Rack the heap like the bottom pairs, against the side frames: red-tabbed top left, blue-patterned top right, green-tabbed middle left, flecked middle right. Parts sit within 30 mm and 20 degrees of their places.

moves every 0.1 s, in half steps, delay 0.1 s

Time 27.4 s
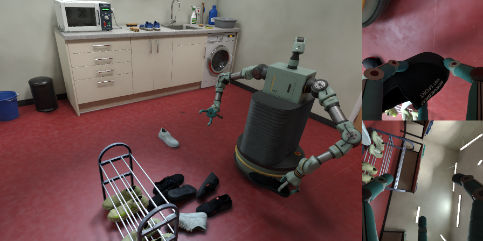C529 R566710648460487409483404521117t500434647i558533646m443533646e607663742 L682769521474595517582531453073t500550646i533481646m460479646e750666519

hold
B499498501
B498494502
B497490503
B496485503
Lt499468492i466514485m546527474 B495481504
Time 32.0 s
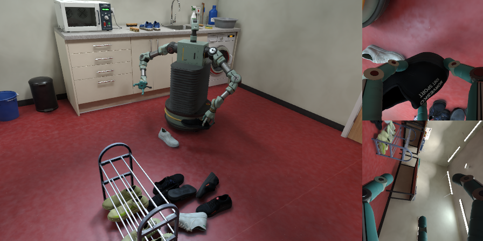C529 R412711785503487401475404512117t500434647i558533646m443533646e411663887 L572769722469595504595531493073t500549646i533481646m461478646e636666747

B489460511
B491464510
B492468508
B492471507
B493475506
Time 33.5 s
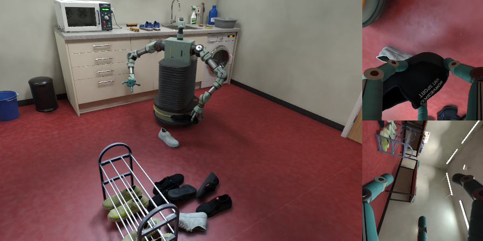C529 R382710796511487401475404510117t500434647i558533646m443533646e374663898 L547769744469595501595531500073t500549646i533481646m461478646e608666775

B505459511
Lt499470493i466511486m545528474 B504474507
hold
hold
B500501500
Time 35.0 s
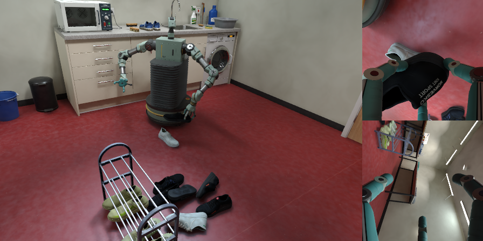C529 R365710794514487402474404509117t500434647i558533646m443533646e350663896 L531769749469595500595531504073t500549646i533481646m461478646e589666783

B502490503
B502489503
B501489503
B501489503
B501489503
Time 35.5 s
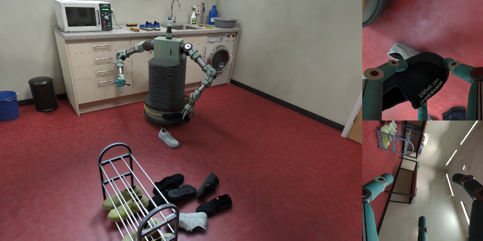C529 R359710794515487402474404509117t500434647i558533646m443533646e343663895 L526769750469595500595531505073t500549646i533481646m461478646e584666785

B502489503
B502489503
B502489503
B501489503
Lt499470493i467510487 B501489503
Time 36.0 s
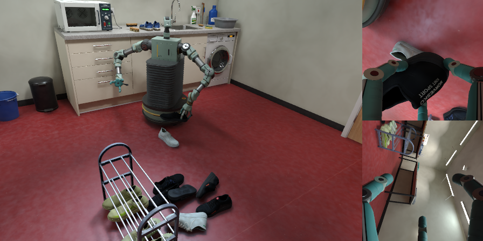C529 R355710793516487402474404508117t500434647i558533646m443533646e338663894 L522769751469595500595531506073t500549646i533481646m461478646e580666786

B501490502
B501491502
B501491502
B501491503
B502492502
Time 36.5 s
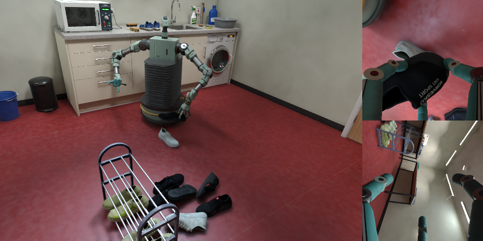C529 R351710793517487402474404508117t500434647i558533646m443533646e333663894 L518769752469595499595531507073t500549646i533480646m461478646e576666788

B501493502
B501494502
B501494502
B501495501
B500496501
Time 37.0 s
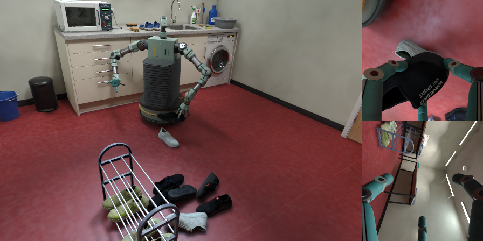C529 R348710792518487402474404508117t500434647i558533646m443533646e329663893 L515769753469595499595531507073t500549646i533480646m461478646e573666789

B500497501
hold
hold
hold
L500498500500500500500
hold
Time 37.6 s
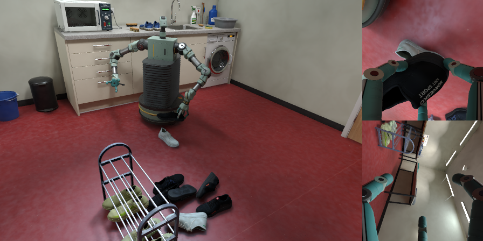C529 R347710792518487403474404508117t500434647i558533646m443533646e328663893 L514769753469595499595531507073t500549646i533480646m461478646e571666790

hold
hold
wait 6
L500498500500500500500
hold
hold
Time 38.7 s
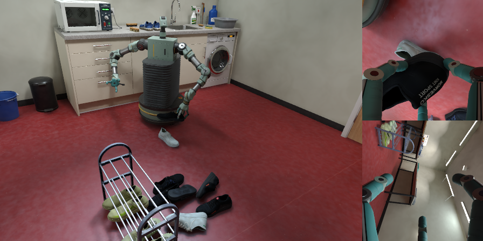C529 R347710792518487403474404508117t500434647i558533646m443533646e328663893 L514769753470595499595530507073t500549646i533480646m461478646e571667789

hold
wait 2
B502497503
B506490510
Lt499470493i466509487m545529474 B511480519
B517471528
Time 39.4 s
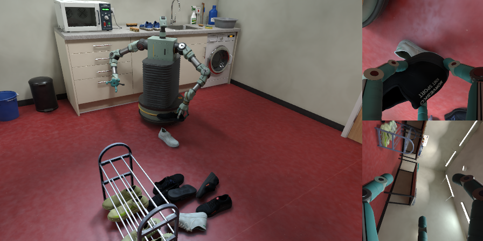C529 R346710791519487403474404508117t500434647i558533646m443533646e326663891 L514770753470595499595530509073t500549646i533480646m461478646e570667790

B522463536
Lt499470493 B527456543
Lt499470493m544528475 B530450549
B534445554
B536442558
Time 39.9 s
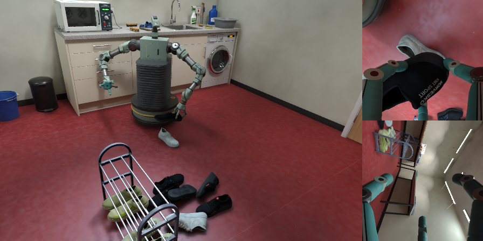C529 R336710768532487406473404504117t500434647i558533646m443533646e302663865 L507770753470595495593530521073t500549646i533480646m461478646e558667797

Lt499471493i467510486m545528474 B537441559
B537441559
B536442558
B535445555
B532450550
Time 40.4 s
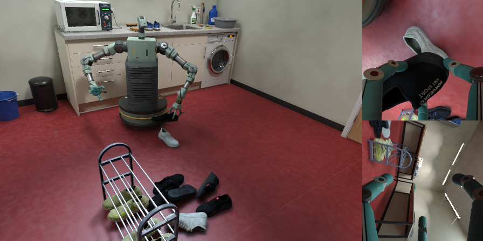C529 R326711730551487415473404498117t500434647i558533646m443533646e273663818 L497770752472595489586530540073t500549646i533480646m461478646e537667806

B528455544
B523462538
B518469530
B512478522
L499496502 B507488512
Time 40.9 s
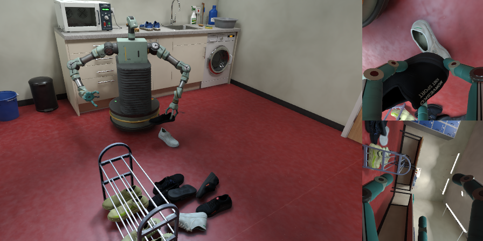C529 R324711701564487424473404494117t500434647i558533646m443533646e259663780 L490769749475596485579530553073t500549646i533480646m461478646e521667809

B504495504
B507496500
B516491500
B526484500
B535477500
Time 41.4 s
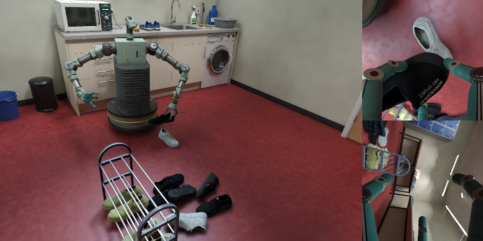C529 R324710695565487425474404494117t500434647i558533646m443533646e256663771 L489769746475595484578530555073t500549646i533480646m461478646e519667806

B543473500
Lt499471493i466511486m545527474 B549469501
B554467501
B557464501
B559463500
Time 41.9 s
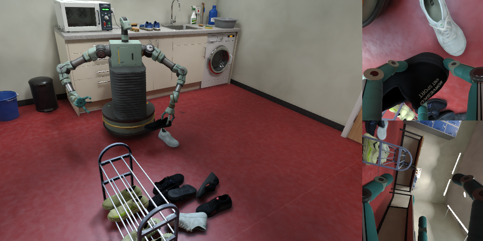C529 R318710668565487425474404493117t500434647i558533646m443533646e250663745 L482770720475595484578530555073t500549646i533480646m461478646e512667780

B559463500
B558464501
B555466501
B551469501
B544473500
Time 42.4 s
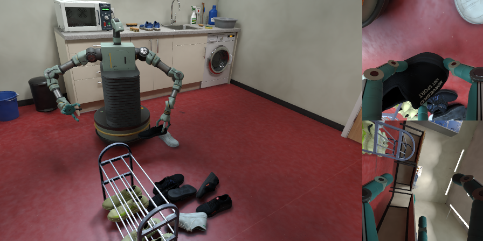C529 R309711633566487426473404493117t500434647i558533646m443533646e241663710 L473770686475595484578530555073t500549646i533480646m461478646e503667746

B537477500
B529482500
B520487500
B510494500
B506499500
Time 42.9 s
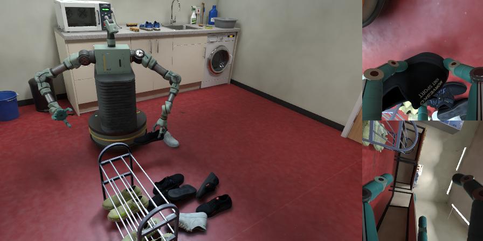C529 R304711613566487426473404493117t500434647i558533646m443533646e236663690 L468770665475596484578530555073t500549646i533480646m461478646e498666725

B511504500
B522507500
B534510500
B544512500
B552515500
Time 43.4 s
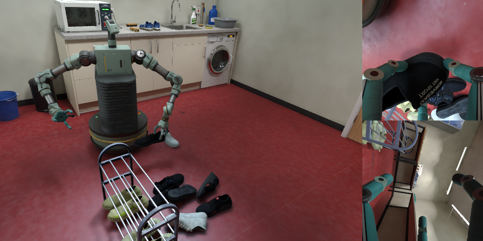C529 R308710605566487426473404493117t500434647i558533646m443533646e240663682 L472769658475595484578530555073t500549646i533480646m461478646e502667717

B558517500
Lt499471494i466512486m546526475 B563518501
B565519501
B566519500
B564519499
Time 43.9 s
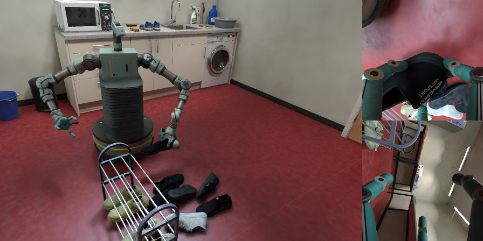C529 R326711579566487426474404493117t500434647i558533646m443533646e258663655 L490770631475595484578530555073t500549646i533480646m461478646e520667691

B561518500
B555516500
B548513500
B538511500
B528508500
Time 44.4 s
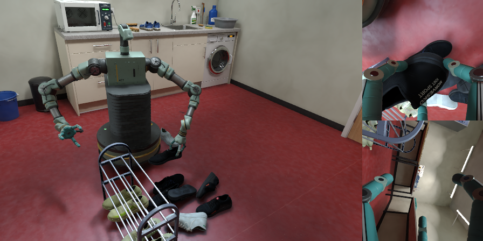C529 R344710552566487426474404493117t500434647i558533646m443533646e275663629 L508770605475595484578530555073t500549646i533480646m461477646e538666665

B517505500
hold
hold
hold
hold
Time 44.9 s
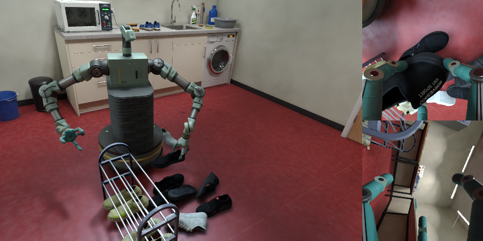C529 R348710546566487426473404493117t500434647i558533646m443533646e280663622 L512769598475595484578530555073t500549646i533480646m461477646e542666658

hold
hold
hold
L477496482497498501500
L454496462496496505500
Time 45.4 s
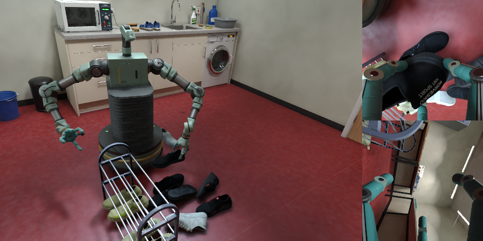C529 R348710546566487426474404493117t500434647i558533646m443533646e280663622 L512770598475595484578530555073t500549646i533480646m461477646e542667658

L432496444494496506500
L427496440494496506500
L417496437494498506500
L409498432496498505500
L402498432e451528431
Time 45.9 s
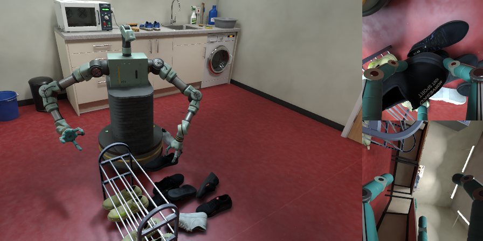C529 R348710546566487426473404493117t500434647i558533646m443533646e280663622 L498770586472594481575534556073t500549646i533480646m461477646e537671651

L398498431e446526428
L400498433e441524428
L402498434e438524431
L405498435
L407498436
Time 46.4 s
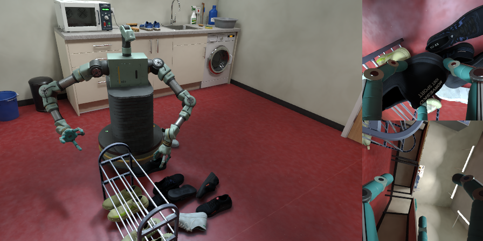C529 R348711546566487426473404493117t500434647i558533646m443533646e280663622 L476770572472594481575534557073t500549646i533480646m461477646e525677636

L407498438
L409500438
L407500438
L409500438
L414500442
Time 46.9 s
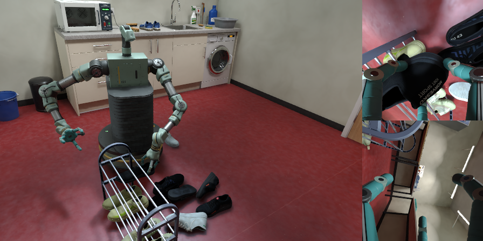C529 R348711546566487426473404493117t500434647i558533646m443533646e280663622 L457771558472594481575534557073t500549646i533480646m461477646e509681622

L424500450
L441508462501500498500
L460516474501500496500
L479514487
Lt499471493i466511485m545528474
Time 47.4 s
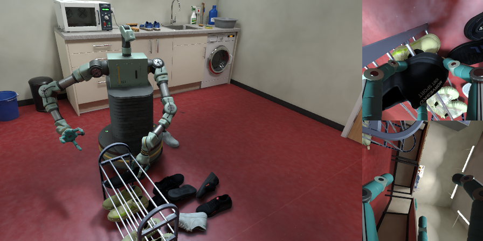C529 R348711546566487426473404493117t500434647i558533646m443533646e280663622 L442774549473595482576532557073t500549646i533480646m461477646e489683612

hold
hold
Lt499478496i473509490m536522484
Lt500492499i491503498m513508497
Lt500501500i501500500m500499500
Lt500502500i502499500m499499500
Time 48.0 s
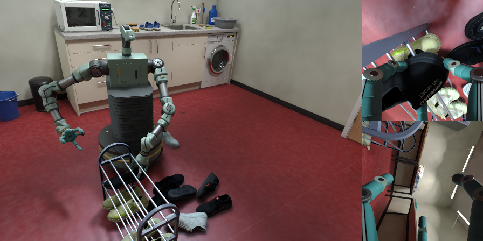C529 R348711546566487426473404493117t500434647i558533646m443533646e280663622 L442774549474595482576532557074t500550646i533480646m460477646e489683612

Lt500503500i502498500m499499500
Lt500504500i502498500m499499500
Lt500508500i513493500m495497500
Lt500507501i514492500m494497500
Lt500502501i510494500
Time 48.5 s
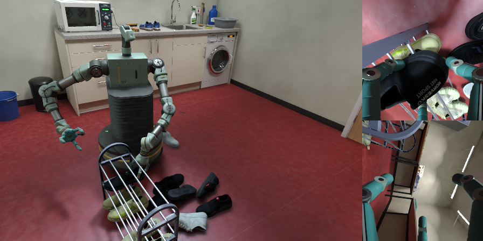C529 R348711546566487426473404493117t500434647i558533646m443533646e280663622 L442774549473595482576532557086t500556646i540477646m455474646e489684612

Lt500496501i503499500m499499500
hold
L496496499497500503500t500497500
L493494496493500508500
L489492494492500512500
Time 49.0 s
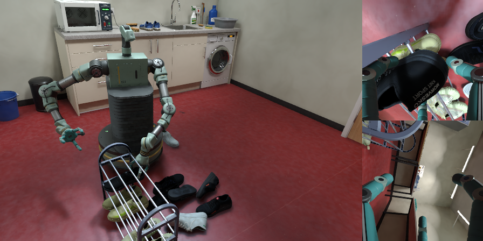C529 R348711546566487426473404493117t500434647i558533646m443533646e280663622 L442774548473594481575533557095t500555647i548472647m452472646e489684612

L487490494489500515500
L487490494489500515500i500501500
L493488496489500513500t500497500
L513476511492500510500e541496516
L543464531t500497500
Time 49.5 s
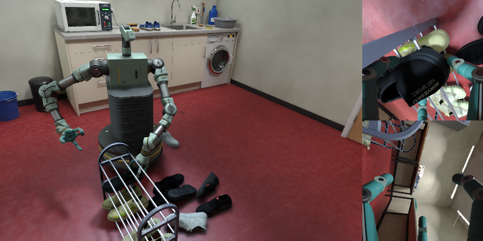C529 R348711546566487426473404493117t500434647i558533646m443533646e280663622 L440773547464590475572544554096t500557647i548473647m452472646e491686616

L567452545t500497500i500500499
L579452553t500499500
L583452555t500501500
L582458558i500499500
L581464562501504498500
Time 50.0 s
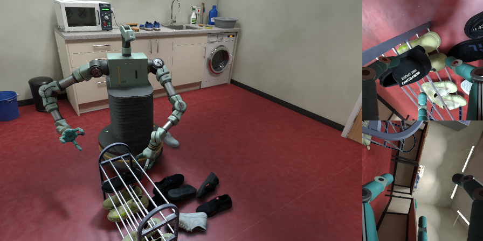C529 R348710546566487426473404493117t500434647i558533646m443533646e280663622 L452764555462589473571546554093t500554647i547473646m452472646e510682623

L578474570501508498500t500504500i504498500m497498500
L576490584502514494500t500513500i511494500m490494500e572468557
L573504598502522492500t500518500i518490500m483490500
L566518608503528490500t500519500i517490500m483490500
L560530612504532489500m489494500
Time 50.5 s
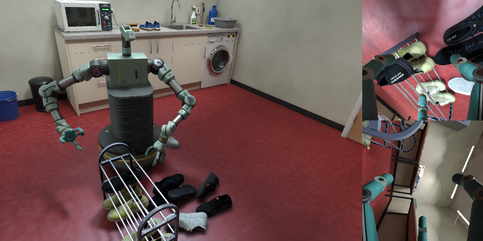C529 R348710546566487426473404493117t500434647i558533646m443533646e280663622 L470761573463590477577543547124t500570647i561465647m439465647e529674639

L556536617504536487500t500506500
L554538617504536487500
L554538617504536487500
L554540617504536487500e527484545
L554538617504536487500
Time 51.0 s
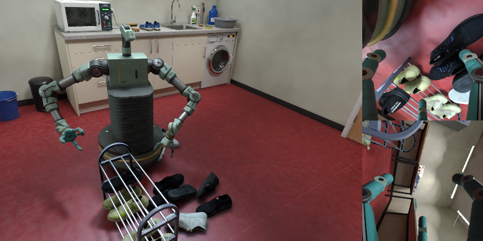C529 R348710546566487426473404493117t500434647i558533646m443533646e280663622 L481768596467594488589535529142t500579647i568461646m432461647e536672649

L554538617504536487500
L554538617504536487500
L554538617504536487500
L554538617504536487500
L554538617504536487500e512494540
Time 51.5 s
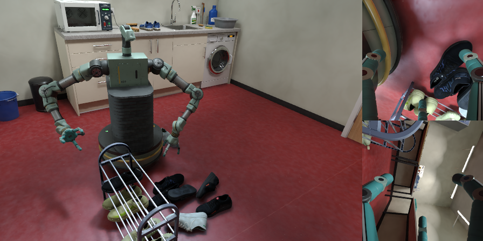C529 R348710546566487426473404493117t500434647i558533646m443533646e280663622 L493777621475597498597525505142t500579647i568461646m432461647e541670659

L554540617504536487500e511494537
L554540617502536486500e507498538
L554540619502534486500e505500542
L552538616502534486500
L551536614504534487500
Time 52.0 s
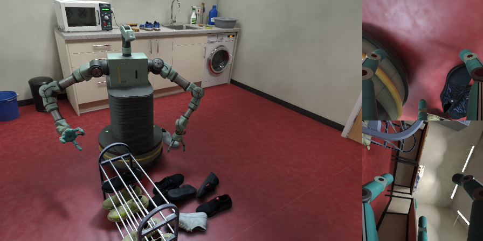C529 R348710546566487426474404493117t500434647i558533646m443533646e280663622 L505786646485599506597516479142t500579647i568461646m432461647e543669668

L551536609504534487500
L546532597504530489500
L538526582503526490500
L525516552
hold
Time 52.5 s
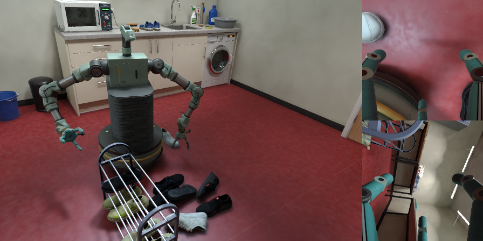C529 R348710546566487426473404493117t500434647i558533646m443533646e280663622 L516793668496599511590508458142t500579647i568461646m432461647e542671676

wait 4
L498500499
hold
L498500499
hold
hold
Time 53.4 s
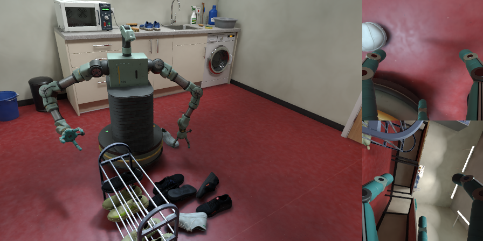C529 R348710546566487426474404493117t500434647i558533646m443533646e280663622 L517795671497599511589508455142t500579647i568461646m432461647e542671678

B500500497
B501502489
B502504476
B503506463
B503507451
